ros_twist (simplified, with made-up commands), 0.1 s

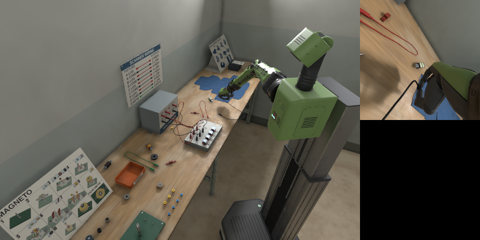R 96 -793 48, -28 -26 -93, 76 -64 -5, 1, tips 17 34 106, 20 56 108, 7 44 63, -10 42 56. Base. Camera 645 751 1059, -9 -79 -61, -99 12 -1

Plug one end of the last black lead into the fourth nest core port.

twist: {linear: {x: 0.068, y: 0.028, z: 0.066}, angular: {x: 0.53, y: -0.33, z: 0.23}}
gripper: {position: 0.000}
thumb: {thumb_x: 0.000, thumb_y: 0.000, thumb_z: 0.000}
index: {index_x: 0.000, index_y: 0.000, index_z: 0.000}
middle: {middle_x: 0.000, middle_y: 0.000, middle_z: 0.000}
ring: {ring_x: 0.000, ring_y: 0.000, ring_z: 0.000}
cmd_vel: {linear: {x: 0.000, y: 0.000}, angular: {z: 0.00}}
